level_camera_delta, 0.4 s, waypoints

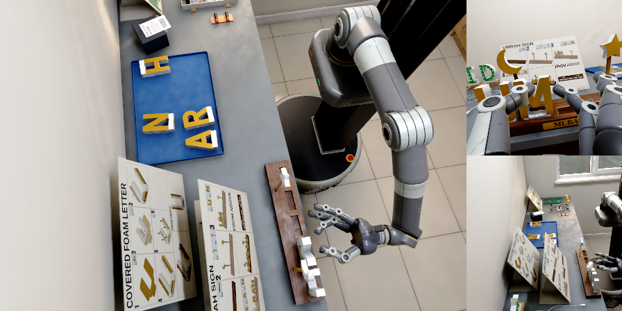R 285 1008 97, -99 -13 -9, -11 19 98, 32, tips 0 -29 176, 30 96 175, 0 26 178, -30 97 176. Base. Camera 1125, 0 94 35, 100 0 0

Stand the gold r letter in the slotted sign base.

R524497502500500500504t500499500i500527483m500502500r500523486 B500500500
